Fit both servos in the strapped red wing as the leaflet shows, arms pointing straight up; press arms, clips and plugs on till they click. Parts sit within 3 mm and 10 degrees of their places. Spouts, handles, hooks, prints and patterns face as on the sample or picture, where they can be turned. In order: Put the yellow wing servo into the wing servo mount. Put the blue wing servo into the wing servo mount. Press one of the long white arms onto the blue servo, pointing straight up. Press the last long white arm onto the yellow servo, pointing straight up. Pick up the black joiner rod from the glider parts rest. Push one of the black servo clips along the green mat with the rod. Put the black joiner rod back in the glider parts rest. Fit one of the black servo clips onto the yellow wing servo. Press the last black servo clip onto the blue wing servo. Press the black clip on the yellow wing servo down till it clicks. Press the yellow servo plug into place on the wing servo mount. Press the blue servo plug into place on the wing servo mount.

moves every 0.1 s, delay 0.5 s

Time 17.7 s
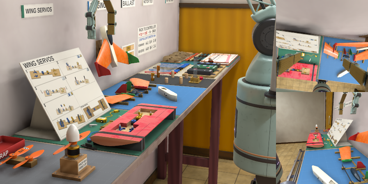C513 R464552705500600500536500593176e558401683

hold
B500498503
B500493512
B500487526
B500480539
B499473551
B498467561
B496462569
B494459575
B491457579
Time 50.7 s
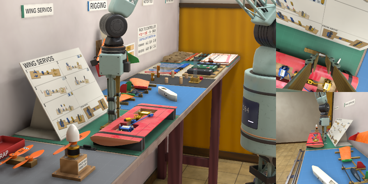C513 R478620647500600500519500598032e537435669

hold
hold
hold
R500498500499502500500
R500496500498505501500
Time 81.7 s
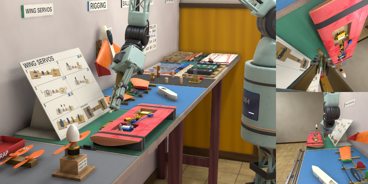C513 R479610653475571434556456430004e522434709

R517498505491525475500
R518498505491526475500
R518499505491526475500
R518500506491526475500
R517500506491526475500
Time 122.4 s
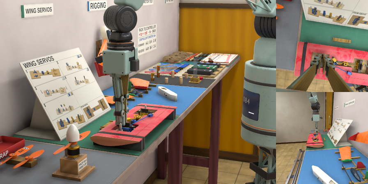C513 R486611607500600500535500594004e544431644

hold
R500511501
R500507501
R500504500
R500501500501500501510
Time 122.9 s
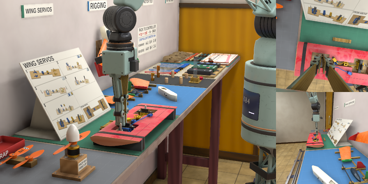C513 R486611607501600500535500594004e543431644

R500500500501500500506
hold
hold
hold
hold
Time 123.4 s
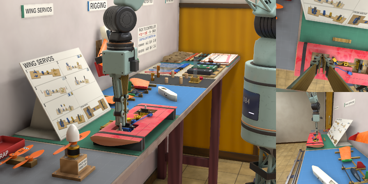C513 R486611607500600500536500593004e543431644

hold
hold
R500499500
R500497500
R500494500
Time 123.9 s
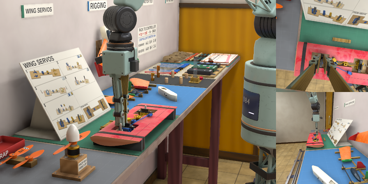C513 R486611607501600501536499593012e544431644

R500492500
R500489501
R501488502
R503487506
R506488512500500500500
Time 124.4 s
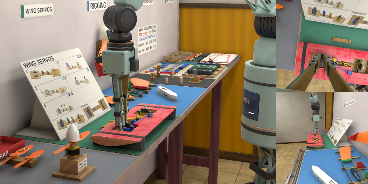C513 R486611607500600501536499593012e544431644

R512489524
R517490534
R522494545
R525496553
R528500556
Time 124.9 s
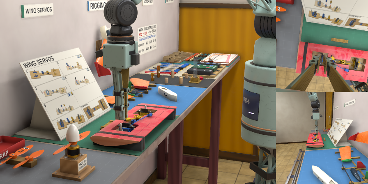C513 R487605608500600501536499593012e547427646

R527503555
R523508547
R518511537
R512511523
R507509512
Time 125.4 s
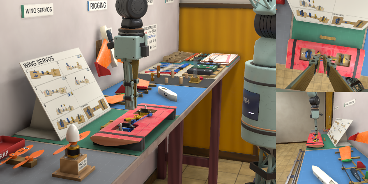C513 R496601627499600500535501594012e551417658

R502505505
hold
hold
R500500500500501500500
hold
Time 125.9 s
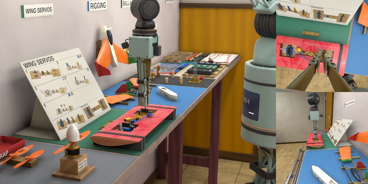C513 R507605648499600499536501593012e551413669

R500500500
hold
R500502500
R500504500
R500507499
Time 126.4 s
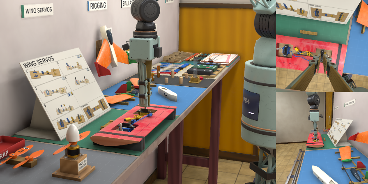C513 R507606650500600500536500593012e551413668

R501509499
R501509500
R500508500
R499505500
R499504500
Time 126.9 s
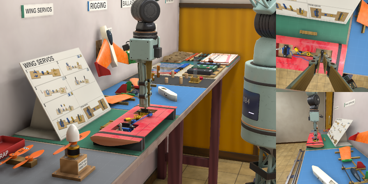C513 R507607650500600500536500593012e550414668

R500502500
hold
hold
R500500500500499500488
R500500500
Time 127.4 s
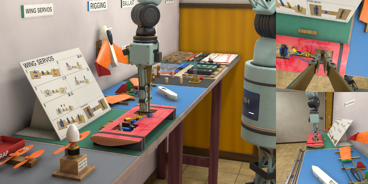C513 R507611649500600500536500593012e547416667

R500500500500500500500
hold
hold
hold
hold
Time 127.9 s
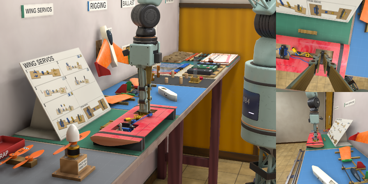C513 R507611649500600500536500593012e547417667

hold
R500499500
R500497500
R500496500
R500495500
R500495500
R500495500
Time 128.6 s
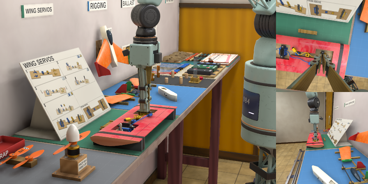C513 R507611649500600500536500593004e547417667

hold
R500499500
hold
hold
R500501500
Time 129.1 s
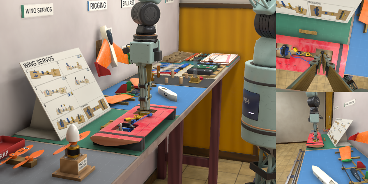C513 R507609649500600500536500593004e548415667

R500502499
R500503499
R500504500
R500504500
R500505500
R500506500
R500508500
